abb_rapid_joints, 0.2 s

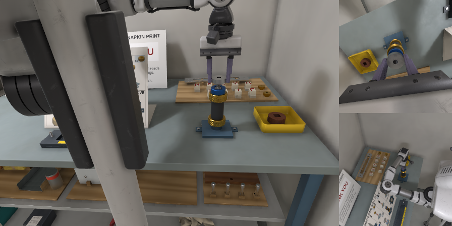R joints -10 108 83 114 71 89 -98, 526 -332 191, 0 0 -100, 10 99 -1, 43. Torso joints 672. Base. Camera -75 -261 407, 87 13 -48, 11 -99 -7
MoveAbsJ [-10.4,108.0,82.9,113.6,70.7,88.8,-98.2], vmax, fine, tool0;
g_MoveTo 43.1;
Set_torso [672.4];
Set_base [0.0,0.0,0.0];

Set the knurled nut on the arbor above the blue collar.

MoveAbsJ [-10.3,107.6,83.6,113.9,71.3,88.3,-98.3], vmax, fine, tool0;
g_MoveTo 33.2;
Set_base [0.0,-0.1,0.0];
